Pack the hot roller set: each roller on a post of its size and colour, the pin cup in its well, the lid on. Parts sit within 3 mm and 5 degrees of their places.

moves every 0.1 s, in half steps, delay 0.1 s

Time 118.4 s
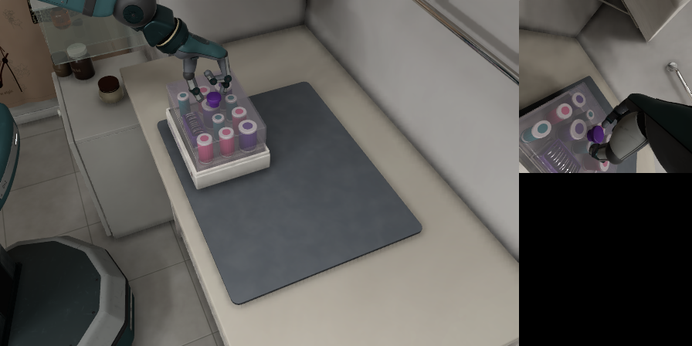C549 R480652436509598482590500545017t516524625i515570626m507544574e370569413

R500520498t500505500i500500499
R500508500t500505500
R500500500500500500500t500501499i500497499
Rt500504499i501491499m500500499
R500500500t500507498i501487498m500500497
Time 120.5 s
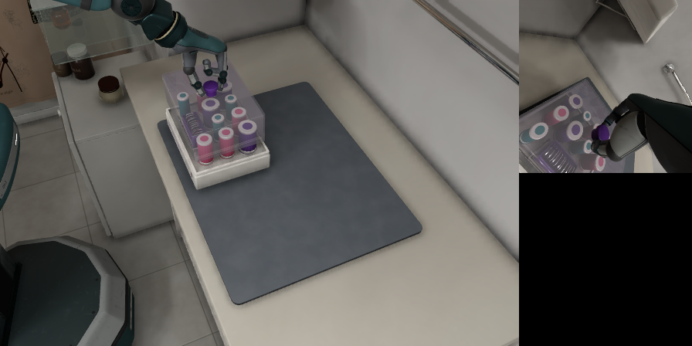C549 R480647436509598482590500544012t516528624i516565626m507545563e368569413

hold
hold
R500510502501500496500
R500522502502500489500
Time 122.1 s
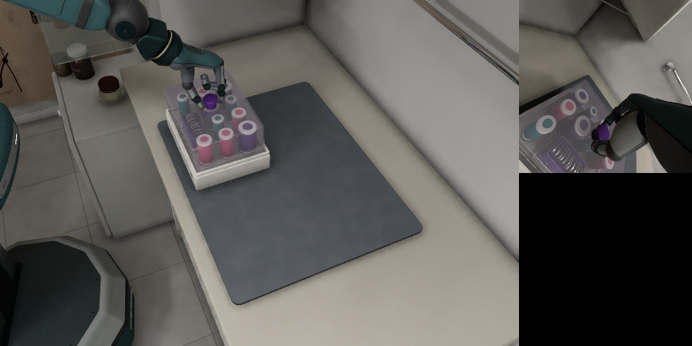C549 R479655435513598483590496544012t516529624i516565626m507545563e369569413

R507506507500500508500
R507504505499498506500t501507498i500492498
R505502503t501502499i500498499
R502498502t500499500i500502500
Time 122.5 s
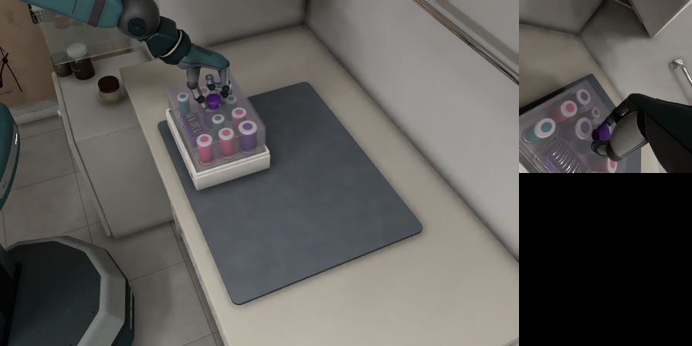C549 R481656436509598482590500545012t516528624i516565625m507545563e372570414

R500498500500500500500t500497500i500504500
Rt500495500i500506500
Rt500489500i500512500m500499505
Rt500491500i500509500m500499506
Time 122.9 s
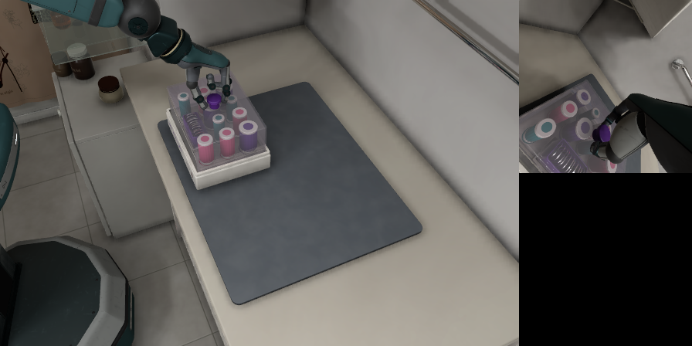C549 R481656436509598482590500545018t515524624i516570625m507545563e372570414

Ri500505500m499500506
R500496500t500495500i500503500m499500506
R500476500t500492500i500507500m500499505
R498452500
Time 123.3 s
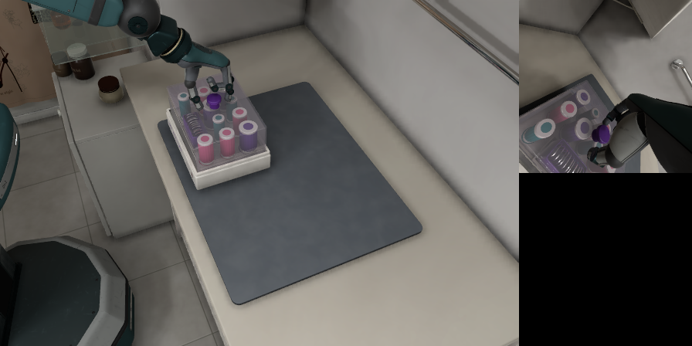C549 R481654436509598482590500545033t515514624i516580625m506544572e371570414

R491430498m500500502
R485414497
R470418494
R460432492
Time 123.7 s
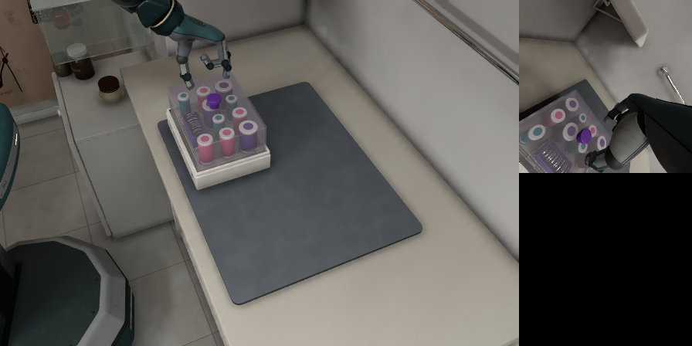C549 R477637436509598482590500545039t515509624i516584625m506544574e363568412

R466454492
R478474494
R489490498
R494496499
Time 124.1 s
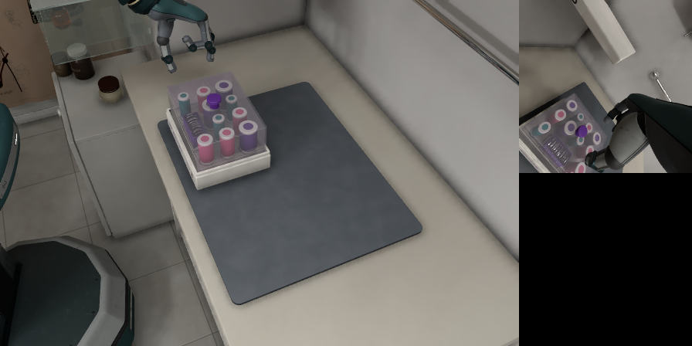C549 R471630435509598482590500545040t515509624i516584625m506544574e356567411

R498498498
R500498498
hold
hold
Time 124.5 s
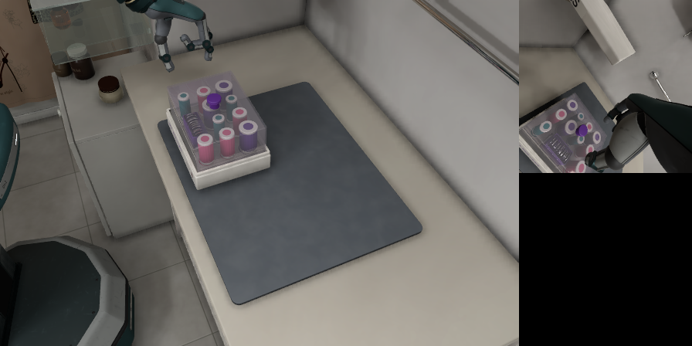C549 R471629434509598482590500545040t515509624i516584625m506544574e356567411

hold
hold
hold
hold
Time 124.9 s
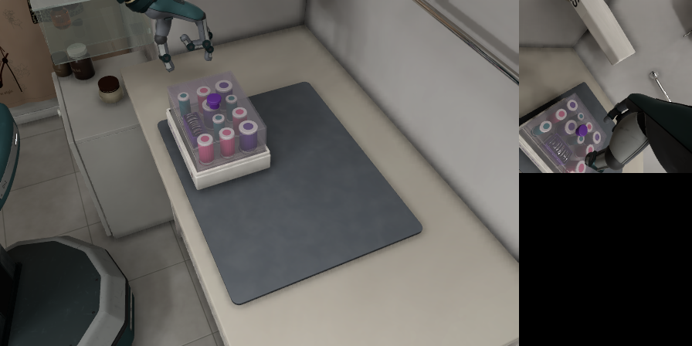C549 R471629434509598482590500545040t515509624i516584625m506544574e356567411

hold
hold
hold
hold
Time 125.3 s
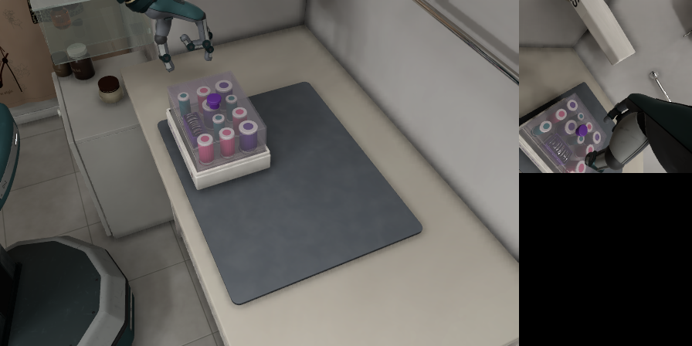C549 R471629434509598482590500545040t515509624i516584625m506544574e356567411

done
